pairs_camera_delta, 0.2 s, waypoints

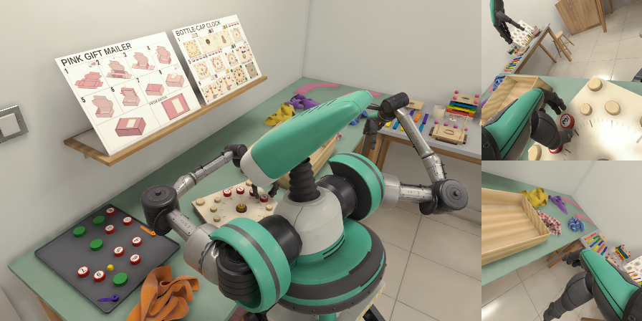R 498 -84 1259, -3 84 54, 11 -54 84, 96, tips 15 -12 123, 21 106 124, 4 106 125, -13 107 122, -28 104 102. L 87 125 1202, 0 84 54, -96 15 -24, 38, tips 15 -21 124, 23 -75 125, 6 -73 125, -10 -41 65, -22 -39 58. Base. Camera 824, 1 -84 -55

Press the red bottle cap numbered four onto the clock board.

R: position x=+0 y=+0 z=+0 thumb thumb_x=+0 thumb_y=+0 thumb_z=+0 | L: position x=-10 y=-23 z=-21 rotation rx=-0.1 ry=-5.3 rz=-2.9 grip=-5 thumb thumb_x=+0 thumb_y=-1 thumb_z=+0 index index_x=+1 index_y=+0 index_z=+0 middle middle_x=+0 middle_y=+1 middle_z=+0 ring ring_x=+0 ring_y=+0 ring_z=+1 little little_x=+1 little_y=+0 little_z=+2 | base forward=+0 left=+0 turn_left=+0.0
